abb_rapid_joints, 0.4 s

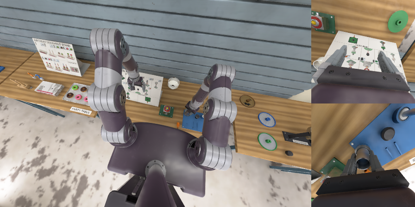R joints 0 68 1 112 -2 -1 -148, 399 -190 836, 0 0 -100, -50 -87 0, 38. L joints 10 27 22 106 0 25 -11, 419 253 1016, 0 0 -100, 0 100 0, 94. Torso joints 827. Base. Camera 6 13 1682, 43 10 -90, 23 -97 0
T_ROB_R: MoveAbsJ [0.1,68.5,0.8,112.2,-2.4,-1.5,-147.9], vmax, fine, tool0;
T_ROB_R: g_MoveTo 37.8;
T_ROB_L: MoveAbsJ [10.3,26.9,21.8,105.8,0.3,25.3,-10.6], vmax, fine, tool0;
T_ROB_L: g_MoveTo 94.0;
Set_torso [826.9];
Set_base [0.0,0.0,0.0];

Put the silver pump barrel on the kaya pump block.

T_ROB_R: MoveAbsJ [-13.7,59.9,-0.3,116.9,0.4,3.5,-139.9], vmax, fine, tool0;
T_ROB_R: g_MoveTo 29.1;
T_ROB_L: MoveAbsJ [18.5,20.6,25.5,114.7,0.0,19.2,-18.5], vmax, fine, tool0;
Set_base [0.0,0.2,0.0];
